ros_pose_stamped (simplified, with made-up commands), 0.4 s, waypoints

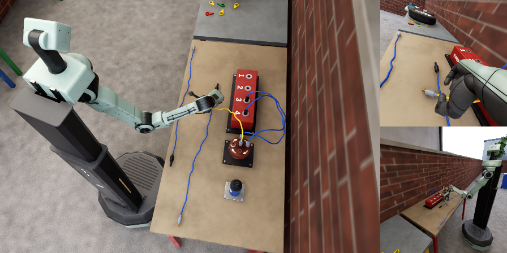R 478 -420 910, 12 23 -97, 93 -36 2, 15, tips 22 32 129, 23 80 130, 8 52 90, -14 48 80. Base. Camera -394 -768 2345, 42 24 -88, 41 -91 -6
pose: {position: {x: 0.4782, y: -0.4197, z: 0.9101}, orientation: {x: -0.818, y: -0.560, z: -0.116, w: 0.064}}
gripper: {position: 0.0150}
thumb: {thumb_x: 0.0221, thumb_y: 0.0322, thumb_z: 0.1291}
index: {index_x: 0.0230, index_y: 0.0803, index_z: 0.1304}
middle: {middle_x: 0.0083, middle_y: 0.0524, middle_z: 0.0896}
ring: {ring_x: -0.0136, ring_y: 0.0483, ring_z: 0.0797}
base: {forward: 0.0000, left: 0.0000, turn_left: 0.000}

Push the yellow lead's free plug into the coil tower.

pose: {position: {x: 0.4856, y: -0.3964, z: 0.8628}, orientation: {x: -0.826, y: -0.564, z: -0.011, w: -0.004}}
thumb: {thumb_x: 0.0222, thumb_y: 0.0318, thumb_z: 0.1290}
index: {index_x: 0.0228, index_y: 0.0804, index_z: 0.1307}
middle: {middle_x: 0.0083, middle_y: 0.0524, middle_z: 0.0898}
ring: {ring_x: -0.0136, ring_y: 0.0482, ring_z: 0.0794}
